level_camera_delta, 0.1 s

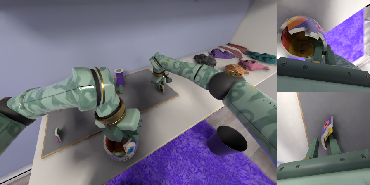R 150 428 507, 24 95 20, -72 31 -62, 30. L -20 319 123, 32 94 -7, 91 -33 -23, 11. Base. Camera 459, 0 70 72, 100 0 0

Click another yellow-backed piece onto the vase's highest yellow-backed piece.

R501499500500500500470 L500507500500500500489 B500500500
